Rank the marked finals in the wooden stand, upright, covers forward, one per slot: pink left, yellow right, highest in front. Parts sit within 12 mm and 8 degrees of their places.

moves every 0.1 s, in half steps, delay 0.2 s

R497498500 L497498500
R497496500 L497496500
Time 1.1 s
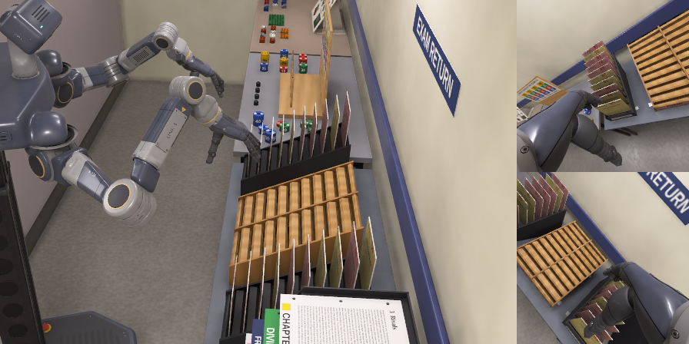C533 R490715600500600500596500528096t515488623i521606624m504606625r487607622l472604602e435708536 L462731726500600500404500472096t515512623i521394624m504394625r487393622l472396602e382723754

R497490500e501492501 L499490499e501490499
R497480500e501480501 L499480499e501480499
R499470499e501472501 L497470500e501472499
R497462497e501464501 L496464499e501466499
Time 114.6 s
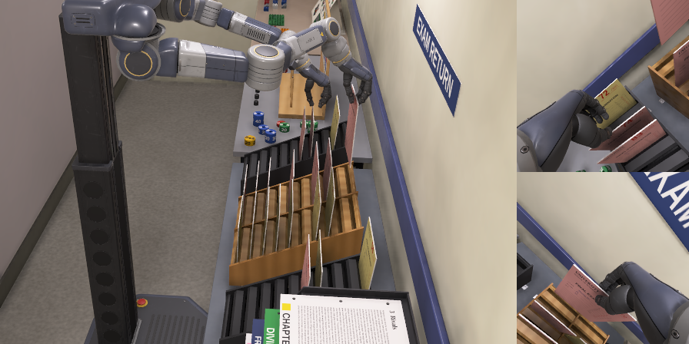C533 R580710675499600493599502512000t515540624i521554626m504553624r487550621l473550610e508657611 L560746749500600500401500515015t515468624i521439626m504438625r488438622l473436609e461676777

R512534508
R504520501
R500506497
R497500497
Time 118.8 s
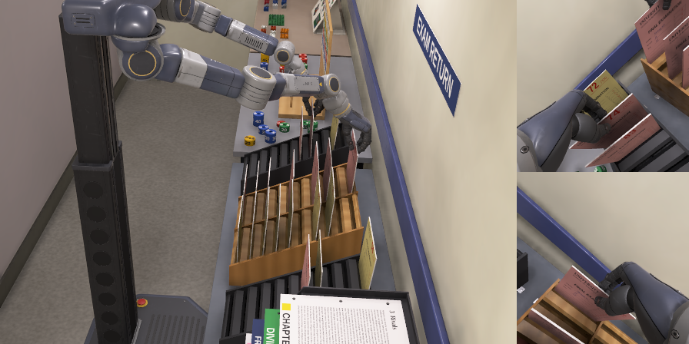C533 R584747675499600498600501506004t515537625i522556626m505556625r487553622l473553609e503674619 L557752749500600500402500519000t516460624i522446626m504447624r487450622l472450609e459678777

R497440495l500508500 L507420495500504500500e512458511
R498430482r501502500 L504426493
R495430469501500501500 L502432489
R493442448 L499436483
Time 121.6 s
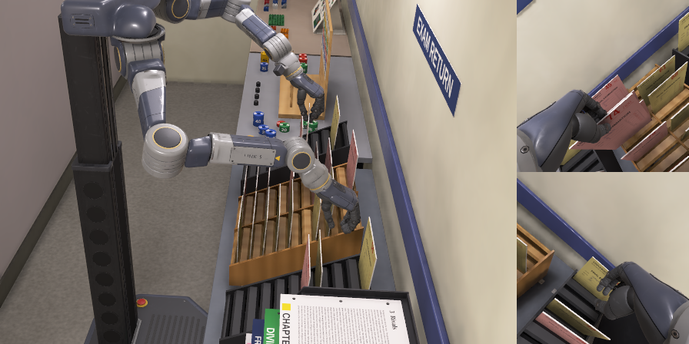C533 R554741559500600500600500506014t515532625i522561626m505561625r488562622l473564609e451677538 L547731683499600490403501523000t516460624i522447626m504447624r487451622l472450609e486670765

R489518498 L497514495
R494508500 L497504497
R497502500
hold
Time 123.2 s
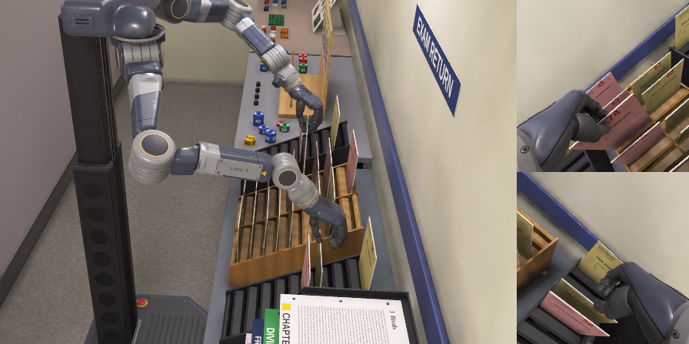C533 R549747557500600500600500506014t515532625i522561626m505561625r488562622l473564609e448680539 L546737680499599488402502522000t515461625i521447626m504447624r488451622l472450609e486675763

R493524502 L490534499500494500500
R497526500 L497528503e498512493
R497524503 L505518510
R497522503 L508512512
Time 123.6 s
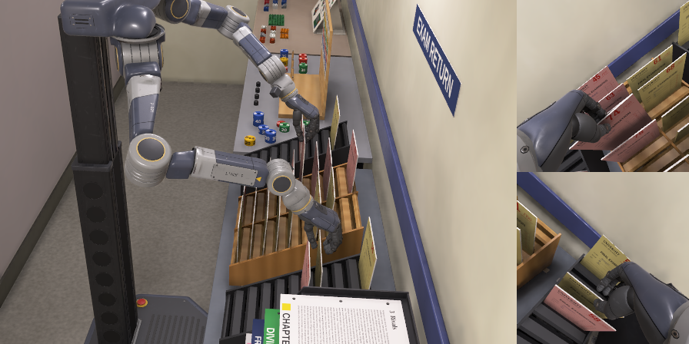C533 R547752557500600500600500505014t515532625i522561626m505561625r488562622l473564609e446683540 L545745680500599488402502518000t515461625i521447626m504447624r488451622l472450609e484680761

R496522502 L506512514
R494520500 L502514507501500499500
R494518500t500505500i499495500m499497501r500496500l500495500 L496522499503500500500
R497512500t500506500i499494500m499496501r500495500 L491532489506500500500
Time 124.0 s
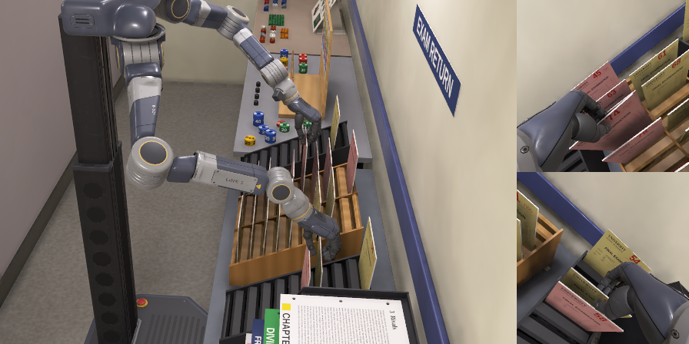C533 R547758558500600500600500505014t515532625i522561626m505561625r488562622l473564609e446685541 L546748682500599489402502518000t516461625i521447626m504447624r488451622l472450609e484681761

Rt500506500i500493500m500495500r500495500l500494500 L489542482507500498500
R499500501t500505499i500493499m500494499r500495500l500494500 L492546482508500500500e511526470
Rt500505500m500494500r500495500l500494500 L495546482508500500500e517520467
Rt499500500i500498500m500495500r500495500 L496538486508500500500
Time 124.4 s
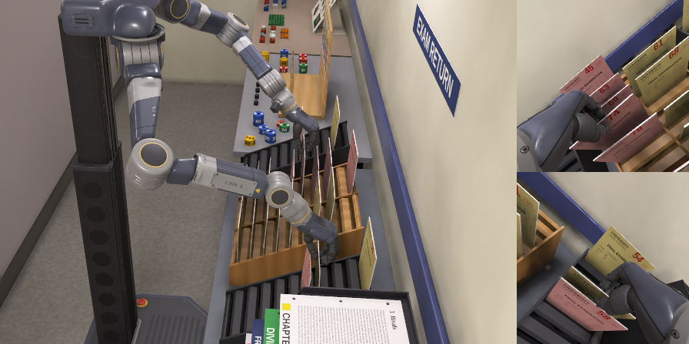C533 R547760558500600500600500505002t515538625i521554626m504556625r488556622l473557610e447686542 L545757679500600494402501519000t516461625i521447626m504447624r488451622l472450609e485686756

Rt500504498i500497498m500501499r500494500l500495500 L497526489507500498500
Rt501509496i500494497m500501498 L497512495
Rt501513495i499493497m500500498
Rr500498499
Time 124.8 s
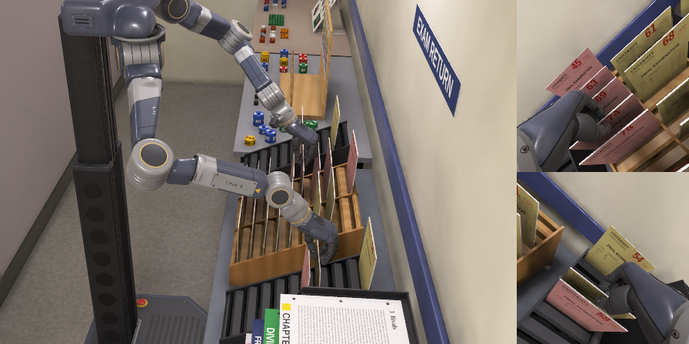C533 R547760558500600500600500505000t515539624i521553625m504553624r488550622l472551610e447686542 L545763676500600498402501518000t516461625i521447626m504447624r488451622l472450609e487690751

hold
Rt501510496 Lt500492497i499507497r500501499
R499490501500498500500 Lt500497499i500502499r500501500
R499480501r501498499 Lt500501500i500499500m500499500r500499500l500499500
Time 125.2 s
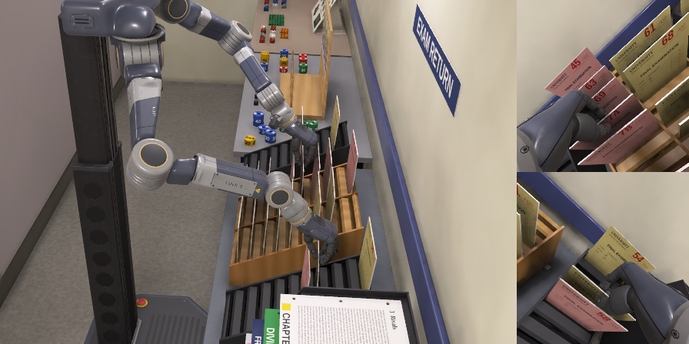C533 R547760558500600500600500505000t515540624i521553626m504553624r487549622l472550610e447686542 L545764676501600498402501518000t515461625i521447626m504447624r488451622l472450609e486690752

R501464501500496500500e507478490 Lt500502500i500498500m500497500r500498500l500497500
R504448501500494500500e508468485 L499498501t500503500i500497500m500496500r500496500l500496500
R507432501500494500500e508462483 L499492501t500504500i500496500m500495500r500495500l500495500
R509418502500494500500e508460483 L499480501t500505500i500493500m500495501r500492500l500492500
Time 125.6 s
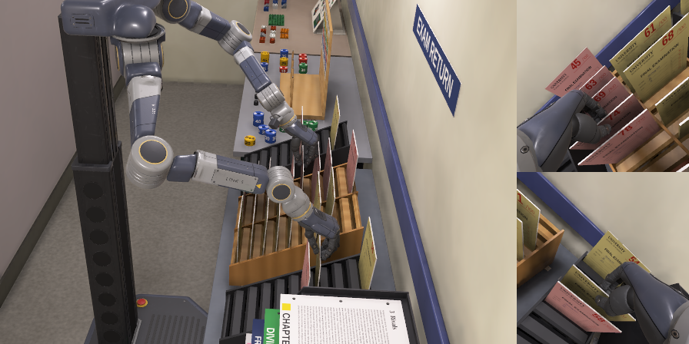C533 R547752557500600500600500508000t515540624i521553626m504553624r488549622l472550610e447682540 L545763676501600498402501518003t515463625i521445626m504445624r488449622l472447609e487690751

R509414502500494500500e511460485 L499462501i500495500m500496501r500491500l499492500
R510414507e513460488 L497446503m500497501l500493500
R512420516e516462491 L499428507
R513424525e522462493 L501416514
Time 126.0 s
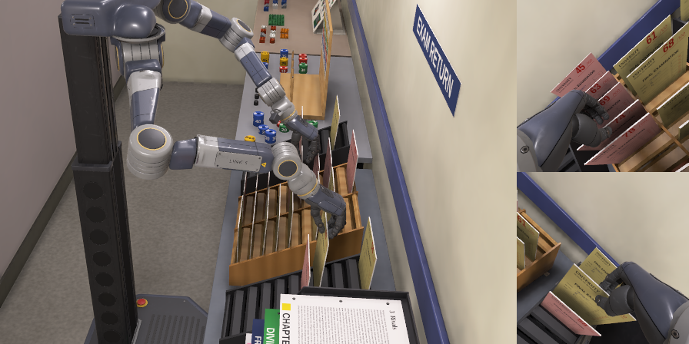C533 R550734558500600500599500512000t515540624i521554626m504553624r488549622l472550610e448673536 L545756676501600498402501518014t515468625i521439626m504440625r488439622l472438609e488686753

R516428536e530462497 L500414524501500501500
R518430546e533464500 L501416535
R522430557e544462505 L503428551
R525424565e547458507 L502444566500498500500
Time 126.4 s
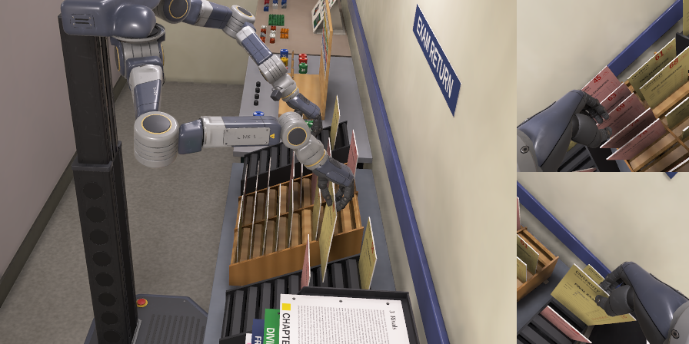C533 R554718565500600500599500512000t515540624i521554626m504553624r488549622l472550610e454664535 L545737681500600499402501518014t516468625i522438626m504439625r488438622l472436609e489676760

R526424567e555458514 L503460578
R527428569e558460519 L503474586
R528438574501498499500e557466524 L504486595
R531452576e563474532 L504496598
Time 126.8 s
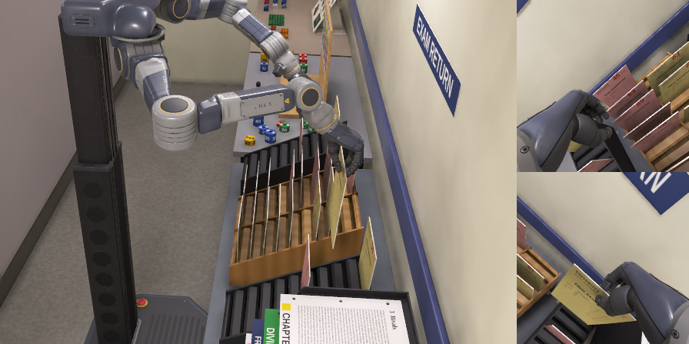C533 R560702579500600500599500512000t515540624i521554626m504553624r488549622l472550610e465655538 L547727698500600499401501517014t516468625i522438626m504439625r488438622l472436609e480667771

R532474575503500500500e560484535 L505502596500498500500
R532494575506500500500e556494537 L504506595
R534516573507500498500e553510540 L505514590
R534534573507500498500e551520543 L503524586
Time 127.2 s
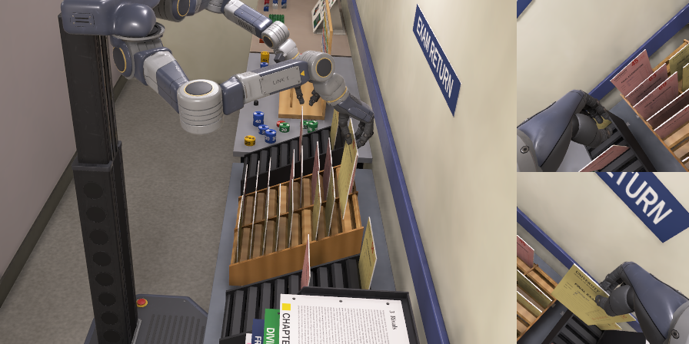C533 R568696596500600502599500513000t515540624i521554626m504553624r488549622l472550610e478651545 L548728719500600499401501517014t516468625i522438626m504439625r488438622l472436609e466662779

R532550569506500500500 L503536581501498501500
R529558564506500500500 L503550578
R526560558507500498500t500509497 L502558569
R523556553507500498500 L500560559
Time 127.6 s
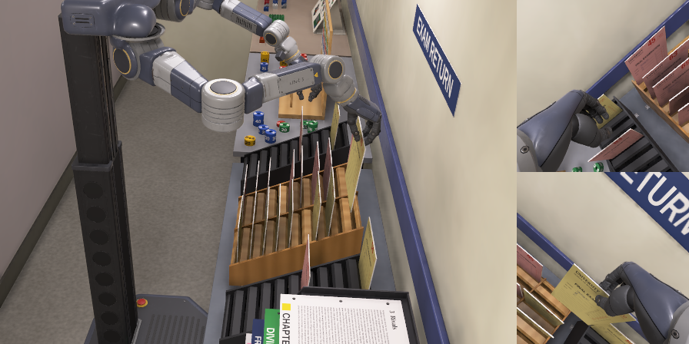C533 R576706612500600507599499513000t515540624i521554626m504553624r488549622l472550610e488657555 L549736738500600499401500516014t516468625i522438626m504439625r488438622l472436609e458663782

R518546543e525522535 L500554543e498520496
R513536530504500498500e520514529 L499544531501498499500e504516496
R508522521 L499530516
R503512511 L497518503
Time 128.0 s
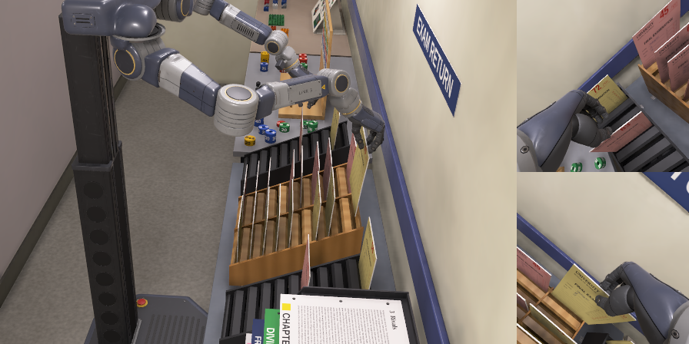C533 R580717623500599511599498513000t515540624i521553626m504553624r488549622l472550610e493662562 L550748749500600499401500515014t516468625i522438626m504439625r488438622l472436609e457667781

R499504504 L496508499
hold
hold
hold
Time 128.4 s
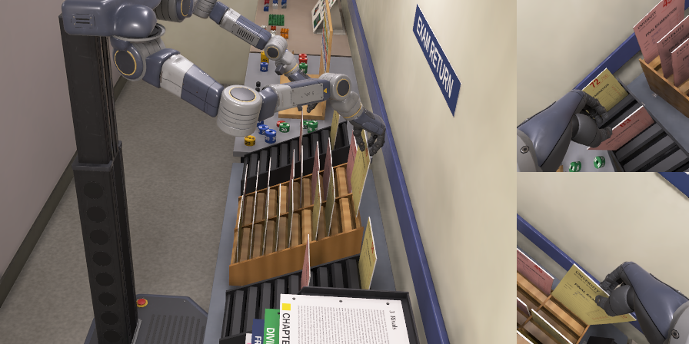C533 R581719625501599512599498513000t515540624i521553626m504553624r488549622l472550610e494663564 L550751750500600500401500515014t516468625i522438626m504439625r488438622l472436609e457669781

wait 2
R498498496 L498498496
R497500495
L498498496
hold
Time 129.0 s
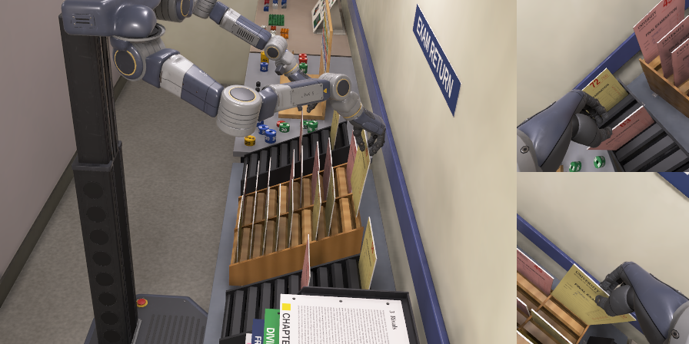C533 R581719624501599512599498513000t515540624i521553626m504553624r488549622l472550610e494663564 L550751749500600500401500515014t516468625i522438626m504439625r488438622l472436609e457669781

hold
hold
R497514503500504500500 L490502499
R500530506 L483508498500502500500
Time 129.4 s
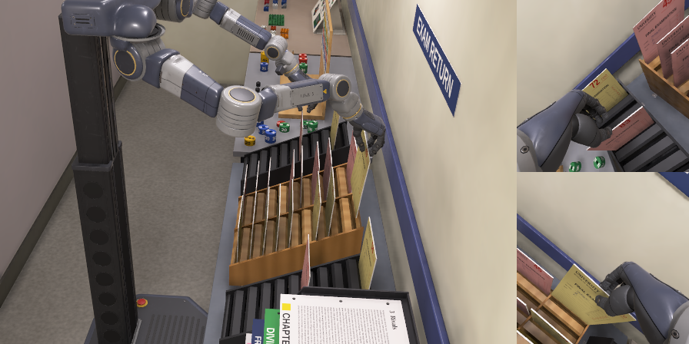C533 R581719624501599512599498513000t515540624i521553626m504553624r488549622l472550610e494664564 L550751749500600500401500515014t516468625i522438626m504439625r488438622l472436609e457669781

R499536507497504500500 L486516498
R497536503497504500500 L494524497
R501528496 L497526497
R505518488 L496524499
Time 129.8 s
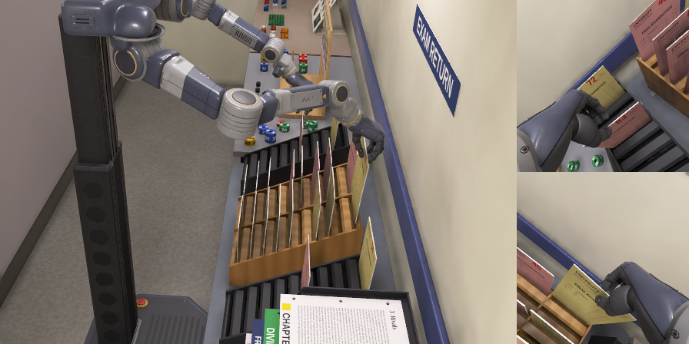C533 R581727626501599510600498510000t515540624i521553626m504553624r488549622l472550610e495667566 L548755749500600500401500516014t516468625i522438626m504439625r488438622l472436609e455671780

R505512486 L494522500
R505510486r500497498 L493520499
R500514492 L494518497
R494522500499500499500e502506507 L494518497t499495500i499505500m500505500r500504500l500504500
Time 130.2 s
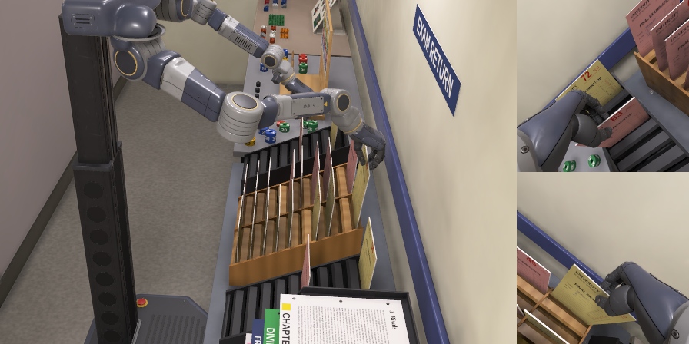C533 R583730623501599510600498509000t515540624i521553626m504553624r488549622l472550610e494669567 L547760749500600500401500516014t516468625i522438626m504439625r488438622l472436609e455674779

R489532512496500499500e506506514 L497512497t499494500i499506500r500505500l500505500
R487542518493500499500 L499506499t500494500i500507500m500506500r500505500l500505500
R488546519492500500500 Lt500494500i500507500m500506500r500505500l501505500
R492546517489500501500 Lt500495500i500506500m500506500r500505500l501505500
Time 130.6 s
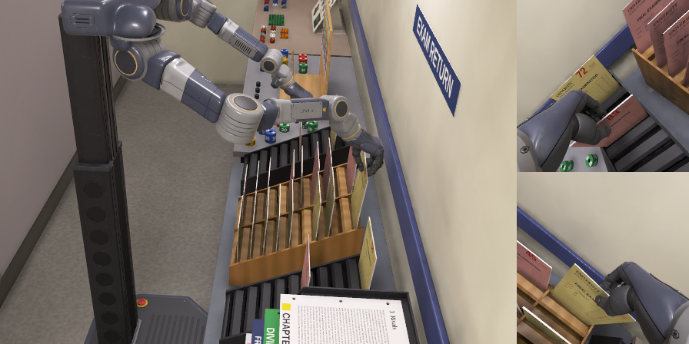C533 R582738625501600507600498510000t515540624i521553626m504553624r487549621l472550610e495671569 L547764749500600500401500516004t515463625i521444626m504444626r488443622l472441609e456676778

R497538516492500500500 Lt500498499i500503498m500501499r500508500l500508500
R498526511493500499500r500499499 Lt501493497i500504498l500506500
R496512504 Lt501488495i499506497m500500498
R496502499 Lm500502499r500502499
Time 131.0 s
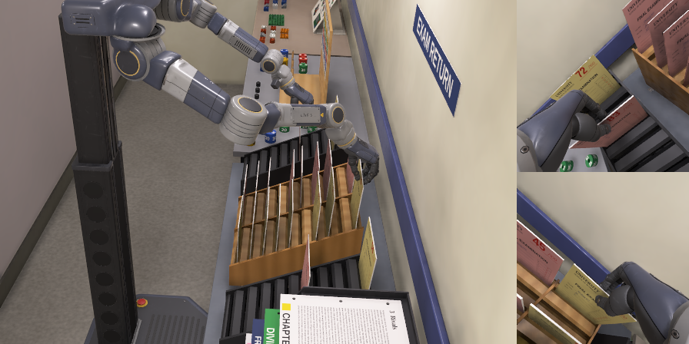C533 R581746629501600501600499510000t515540624i521553626m504553624r487549621l472550610e497675575 L547764749500600500401500516000t515461625i521446626m504447625r487450622l472449609e456676778

R497498497 Lt501489496i499508497r500503499
hold
Rt500507498i500494498r501499500 L499496499
Rt500502499i500498499r500499500 L499492499
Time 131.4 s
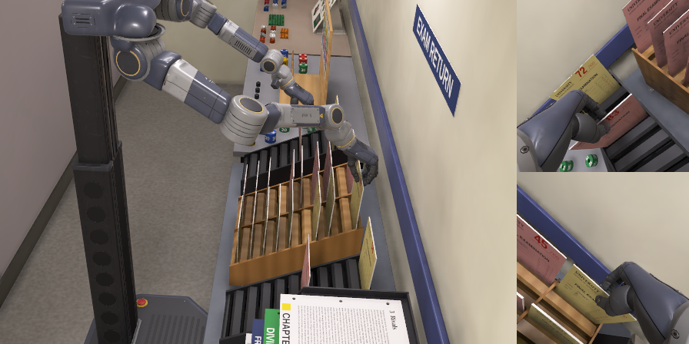C533 R581747629501600500600499510000t515540624i521553626m504553624r487549621l472550610e497675575 L547764749500600500401500516000t515460624i521446626m504448625r487451622l473450609e456676778

Rt500499500i500501500m500501500r500501500l500501500 L499484499500502500500e510484504
Rt500498500i500502500m500503500r500502500l500503500 L501472499500504500500e512470508
Rt500497500i500503500m500504500r500504500l500504500 L504460498501506499500
R497490497t500496500i500504500m500505500r500505500l500505500 L503446497500508500500
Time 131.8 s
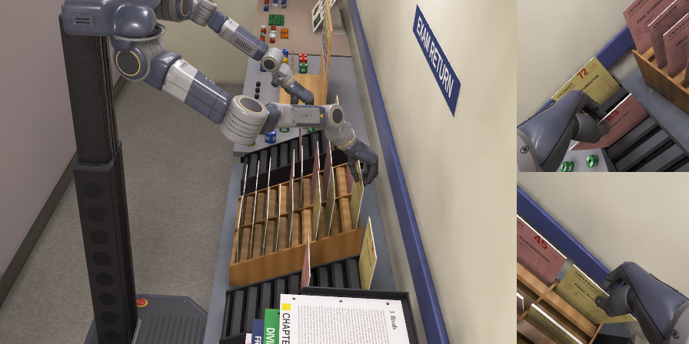C533 R581747629501600500600499510002t515538624i521555626m504554624r487551621l473551610e497675575 L547760749500600500402500517000t515460624i521446626m504448625r487451622l473450609e456673780

R497478497i500506500m500504501r500508500l500511500 L504432498500506500500
R497460497t500497500m500504501r500508500e507478495 L507424498500504500500
R497446497r500506500e508468491 L505424497500504500500
R498434487m500502501e505466486 L503430494
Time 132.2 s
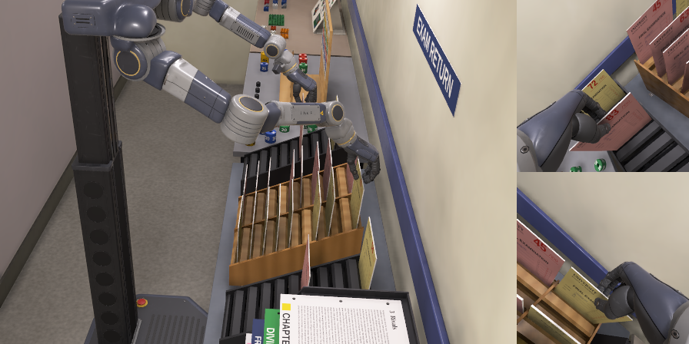C533 R581742629501600500600499510011t515534624i521561626m504559624r487559621l473562610e497672574 L549747749500600500402500522000t515460624i521446626m504448625r487451622l473450609e456664782

R496432478e499466477 L500442492
R492442458 L491458484
R490458440 L480474474
R488478420500502503500 L470488465
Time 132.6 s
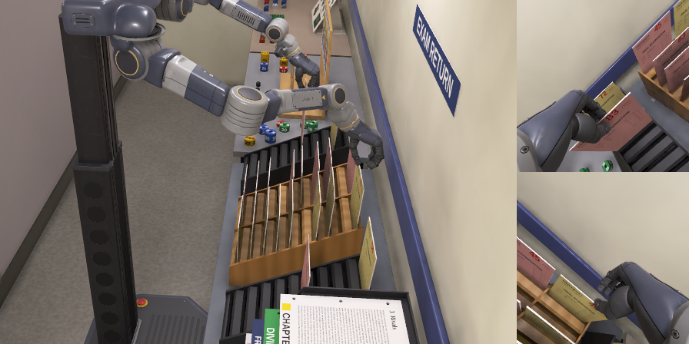C533 R581729624501600500600499510013t515533624i521561626m504561625r487562621l473564610e496665568 L549734748500600500403500523000t515460624i521446626m504448625r487452622l473450609e455657783

R486494407 L459500456
R486500402e460500451 L450508448e490508499
R486502399e458498454 L447512439
R486502399500502500500e458502460 L448512435t500489496r501502499
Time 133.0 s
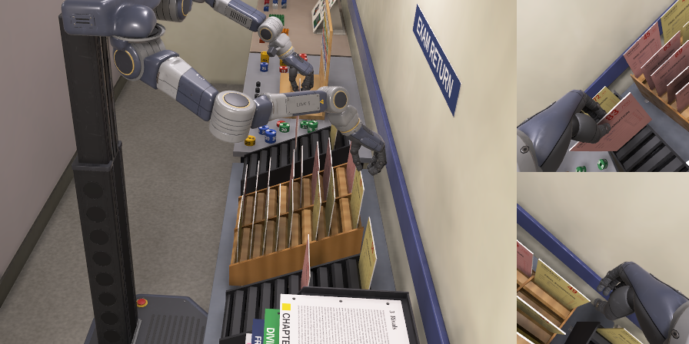C533 R579726605500600500600500509013t515533624i521561626m504561625r487562621l473564610e488665557 L541734738500600500403500523000t515460624i521446626m504448625r487452622l473450609e452656784

R485502400e461506465 L455510433
R483504402e457506467 L465512431
R481506405e459508471 L473512431499500501500
R470512417500502500500e457510473 L482512427496500502500
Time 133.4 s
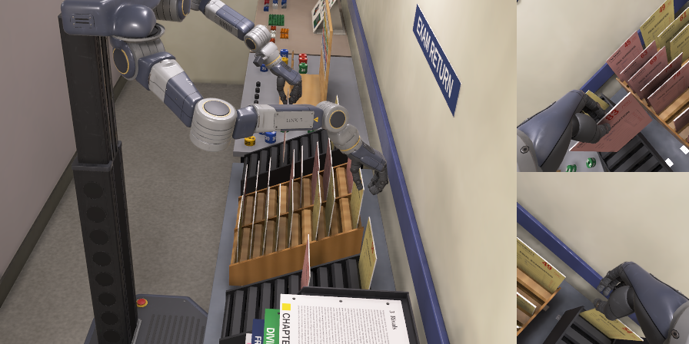C533 R576727582500600500600500508013t515533624i521561626m504561625r487562621l473564610e478665548 L532736724501600500403501523000t515460624i521446626m504448625r487451622l473450609e450666783

R457520432e452514473 L487512427496500502500
R440528447e442518472 L490512427494500500500
R428534460500502500500e435520474 L492512428494500500500
R418540472e426524477 L493512430494500500500
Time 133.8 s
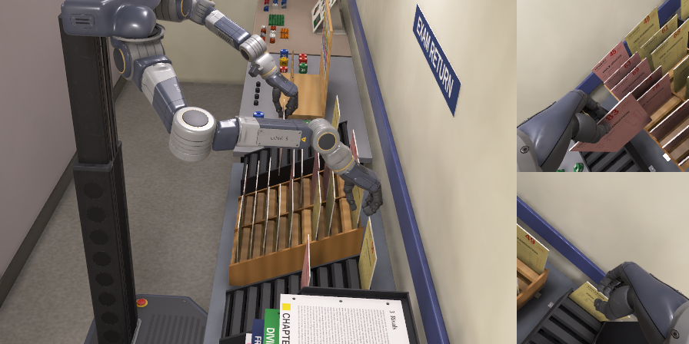C533 R567731566500600500600500507013t515533624i521561626m504561625r487562621l473564610e466668541 L529739707500600496403500522000t515460624i521446626m504448625r487452622l473450609e456677778

R414544476e422526482 L495512431493500499500
R418548480500502500500e427526488 L494510435493500499500
R428548484e437524495 L494510441494500500500
R443544489 L496508453494500500500
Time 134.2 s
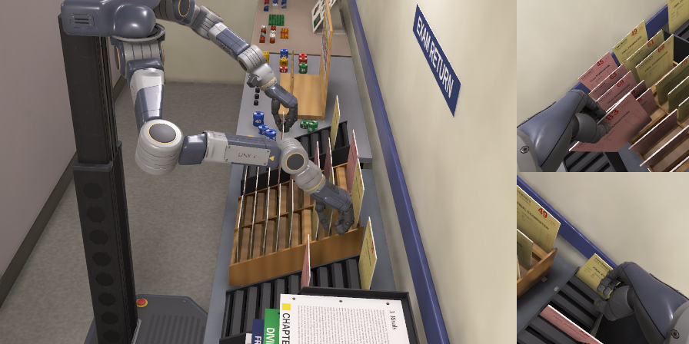C533 R549741560501600500600499505013t515533624i521562626m504561625r487562621l473564610e449674537 L528742691500600491403502522000t515460624i521446626m504448625r487452622l473450609e463687771

R459538492 L498506463t499490497m500502499r501503499
R477528496 L497504476497500500500
R490518499 L496502486
R494508500 L497500495
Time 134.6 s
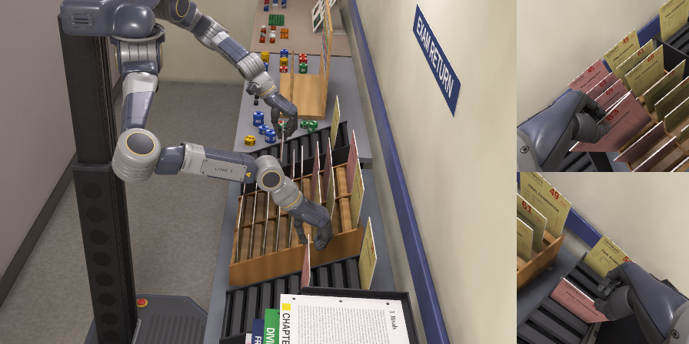C533 R540750558500600501600500505013t515533624i521561626m504561625r487562621l473564610e440678537 L528744682499599489403502522000t515460624i521446626m504448624r488452622l473450609e467692765

hold
hold
hold
R499498501
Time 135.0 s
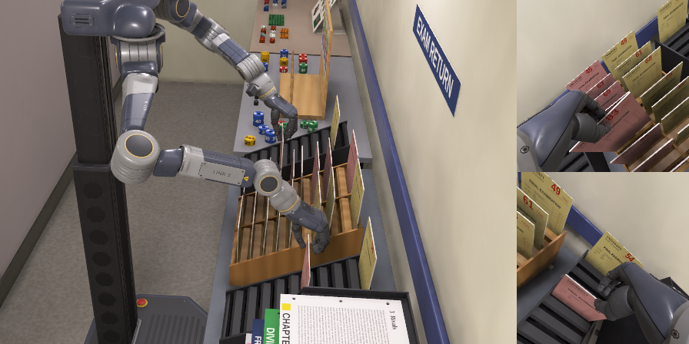C533 R540751558500600500600500505013t515533624i521561626m504561625r487562621l473564610e440679537 L527744681499599488403502522000t515460624i521446626m504448624r488452622l473450609e467693765

R500498503 L499500504
R500498506
hold
hold
hold
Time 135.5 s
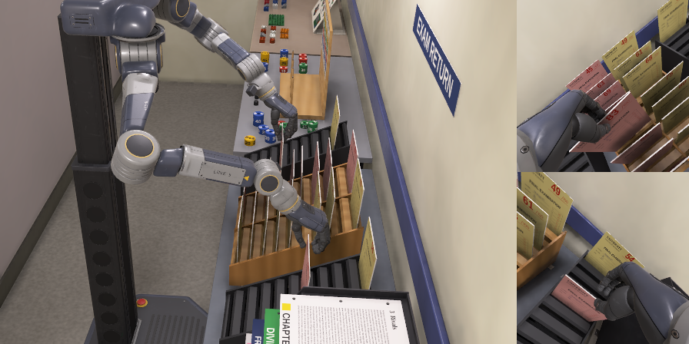C533 R540751558500600500600500505013t515533624i521562626m504561625r487562621l473564610e440679537 L528744682499599488403502522000t515460624i521446626m504448624r488452622l473450609e467692765

R500504500 L496516499501502499500
R501512501 L494532495501504499500i500507498r500502499
R500520503 L494540495
R497526500 L496538499501502501500
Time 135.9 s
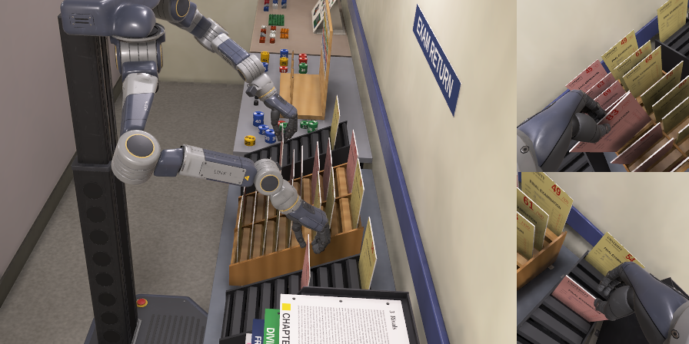C533 R540752558500600500600500505013t515533624i521562626m504561625r487562621l473564610e441680538 L527747681500599489403502523000t515460624i521446626m504448624r488452622l473450609e466694764

R494526500 L499528504
R490522502 L505516510
R485520502e497506503 L506512514
R485520502 L506512514
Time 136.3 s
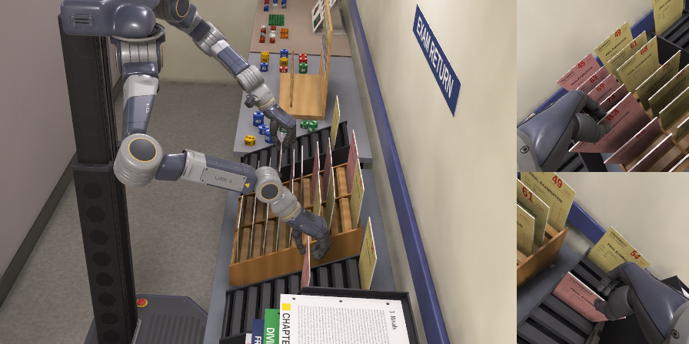C533 R540758558500600501600500505013t515533624i521562626m504561625r487562621l473564610e441683539 L527754681499599490403501525000t515460624i521446626m504448624r488452622l473450609e465696763

R487520502 L502516507501500499500
R492520503t500503501i500495500m500496500r500496500l500495500 L496522499
R496512502i500494500m500495500l500494500 L490534491504500498500e502516486
R497506500t500504500i500494500m500495500r500495500l500494500 L486542485507500498500
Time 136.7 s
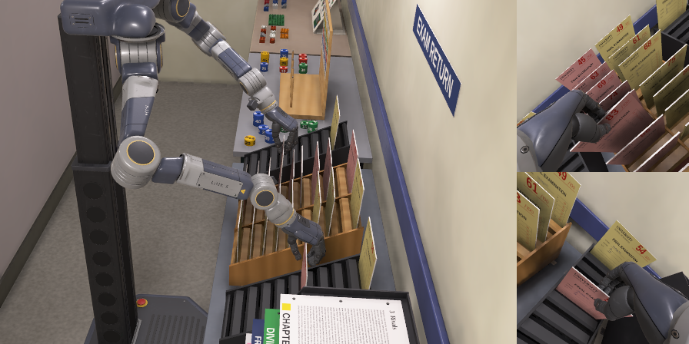C533 R537763558500600500600500505013t515533624i521561626m504561625r487562621l472563610e439685540 L529757683499599490403502525000t515460624i521446626m504448624r487452622l473450609e464696763

Rt500506500i500494500m500495500r500495500l500494500 L486546482508500500500
Ri500494500m500495500r500495500l500495500 L490546481511500499500
R499498501t500505500m500495500r500495500 L495538485511500499500
Rt500503498i500496498m500500499r500494500l500495499 L498526490
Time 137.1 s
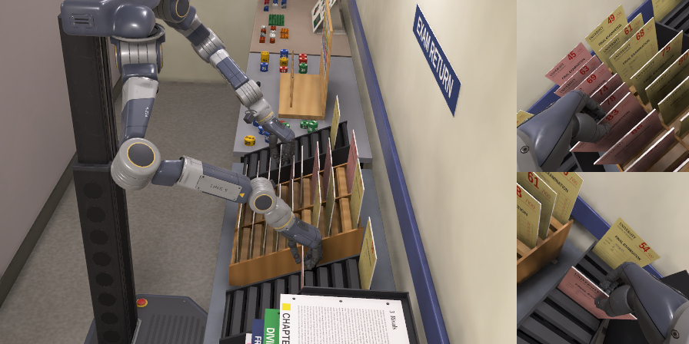C533 R537764558500600500600500505001t515538625i521554626m504555626r487555621l472555610e439685540 L526767680499600496403501525000t515460624i521446626m504448624r487452622l473450609e465702756

Rt501508497i500495498m500500499 L498514496503500500500
Rt501512495i499493497m500499499
Rr501498499
Rt501512496i499492497m500498499
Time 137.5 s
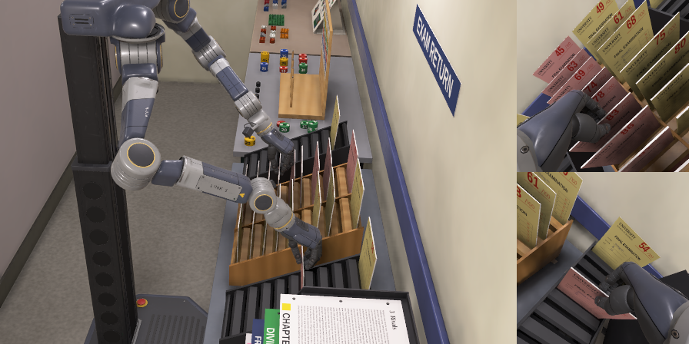C533 R537764558500600500600500505000t515539624i521553626m504553625r487550622l472550609e439685540 L526772678500600500403499525000t515460624i521446626m504448624r487452622l473450609e465704753

R499496501 Lt500492497i500505498r500501499
R499490501500498500500 Lt500497499i500502499m500501500
R500480503 Lt500501500i500499500m500499500r500499500l500499500
R501466501500496500500 Lt500502500i500498500m500498500r500498500l500497500
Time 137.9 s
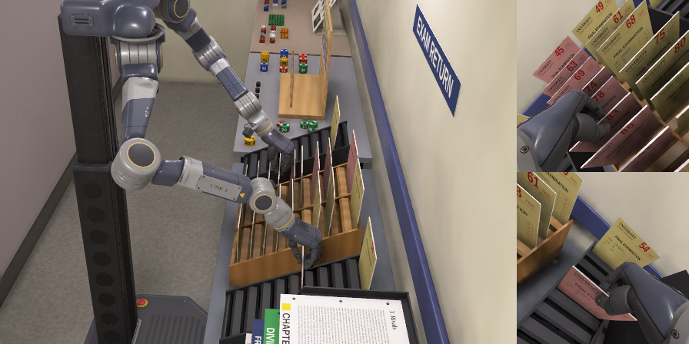C533 R537764558500600500600500505000t515539624i521553626m504552625r488549622l472549609e440685540 L526772678500600500403500525000t515461624i521446626m504448624r487452622l473450609e465704753

R504450501500494500500 Lt500503500i500497500m500496500r500496500l500496500
R507432501500494500500e509458481 L499492501t500504500i500496500m500495500r500495500l500495500
R509418502500494500500e510450480 L499484501t500505500i500493500m500493501r500489500l500491500
R509416502500494500500e509454484 L499470501i500495500r500492500l500493500
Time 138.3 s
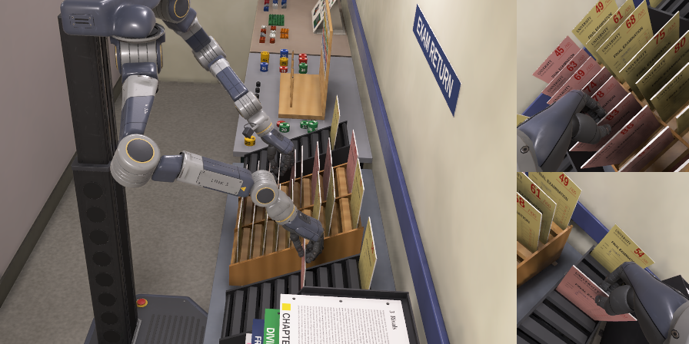C533 R538755558500600500600500509000t515539624i521553626m504552624r488549621l472549609e440679537 L526772677499600500403499525004t515463625i521443626m504445624r487449622l473447609e465704754

R513420504500496500500e513460488 L499456501r500493500l500493500
R523432510e526464491 L500442503i500500499
R534446519 L500434506
R547460526 L506438514
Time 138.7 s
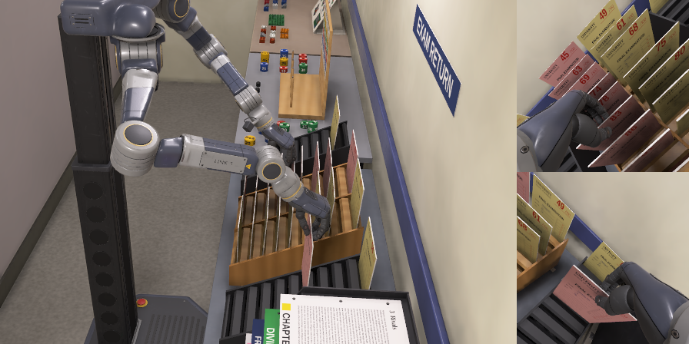C533 R542737559500600500599500512000t515539624i521553626m504552624r488549621l472549609e443669534 L526764677500600500403500525014t515467624i521438626m504439625r487439622l473438609e467702756

R560472532 L516446525500498500500
R569478543 L525456535e511468523
R572482551 L531468546e509464529
R564484563 L539476556500498500500e500466530
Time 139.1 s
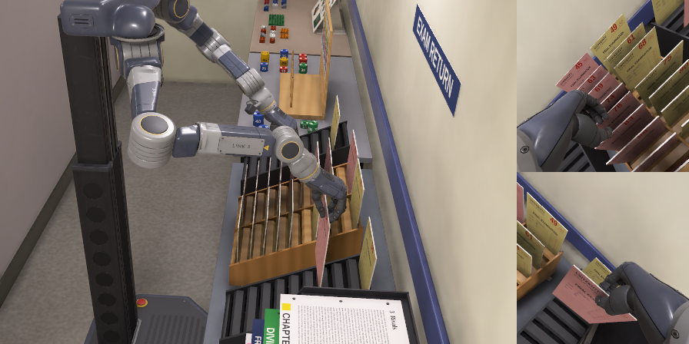C533 R554730565500600501599500513000t515539624i521553626m504552624r488549621l472549609e457666536 L529751681500600500403500524014t515468624i521439625m504439625r487438622l472436609e469696760

R554486572 L542482561e497468527
R537488582 L540484563499498499500e497466527
R525490589 L542484564
R512492597e553492534 L542482561500498500500
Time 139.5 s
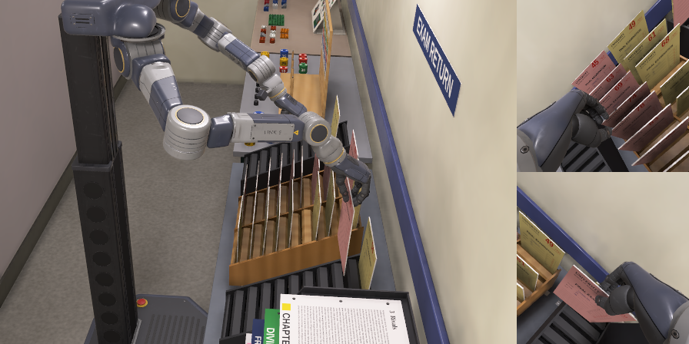C533 R568727579499600500599501512000t515539624i521553626m504552624r488549621l472549609e472664543 L538746693500600500403500523014t515468624i521439625m504439625r487438622l472436609e469689767

R506494602e550494537 L543482560501496499500
R504494603e551498543 L543484560
R503496605e552502550 L543484563500498500500
R503496605e553502555 L543484563500496500500
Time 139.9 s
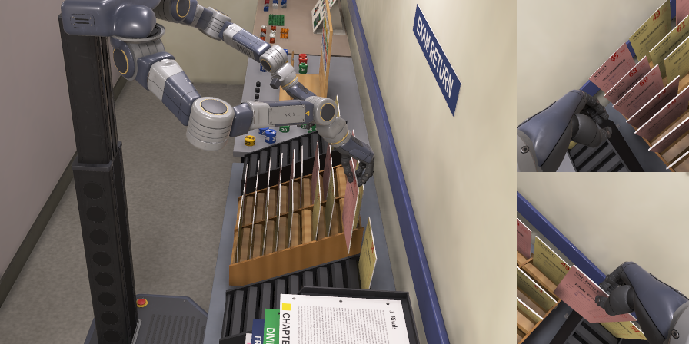C533 R571725601500600500599500512000t515539624i521553626m504552624r488549621l472549609e483663551 L548743707500600500402500521014t515468624i521439625m504439625r487438622l472436609e469681771

R503494605499500499500e553498561 L542484561
R502494606497500500500e553498569 L540482560
R503496607497500500500e554498581 L540482560500498500500
R505494609496500499500e550496588 L543482560500496500500
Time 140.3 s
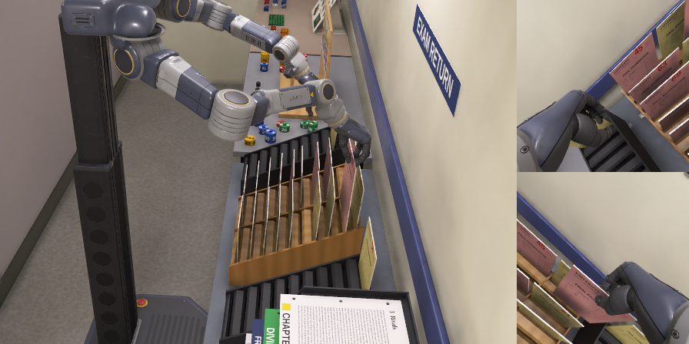C533 R572725625500600499599500512000t515539624i521553626m504552624r488549621l472549609e495663565 L558740721500600500402500520014t515468624i521439625m504439625r487438622l472436609e470675774

R503494610496500499500e545494594 L543484560
R502496609494500500500e540494603 L541484559500498497500
R502496606494500500500e531494606 L540484557
R501494600496498499500e523496604 L537492552501498499500
